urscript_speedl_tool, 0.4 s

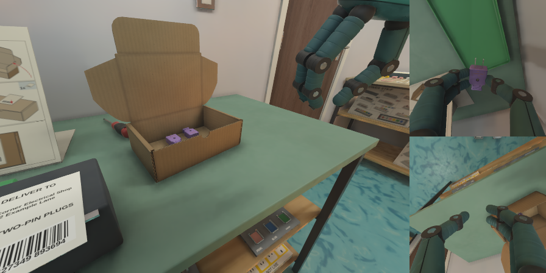R 171 54 225, -10 98 19, -99 -8 -13, 30, tips 0 -24 145, 12 23 146, -12 23 147. L -767 105 43, 0 99 12, -100 0 -7, 24, tips 0 21 145, 12 -20 146, -12 -20 146. Base. Head -7 28. Camera 221, 0 47 88, 100 0 0

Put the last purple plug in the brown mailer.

speedl(in_tool([0.000, 0.000, 0.000, 0.00, 0.00, 0.00]), a=5) # right
rq_move(195) # right
set_thumb([0.000, 0.000, 0.000]) # right
set_index([0.000, 0.000, 0.000]) # right
set_middle([0.000, 0.000, 0.000]) # right
speedl(in_tool([0.036, -0.218, -0.026, -0.03, 0.00, -0.14]), a=5) # left
rq_move(236) # left
set_thumb([0.000, 0.000, 0.000]) # left
set_index([0.000, 0.000, 0.000]) # left
set_middle([0.000, 0.000, 0.000]) # left
set_base([0.000, 0.000, 0.000])
set_head([0.00, 0.00])
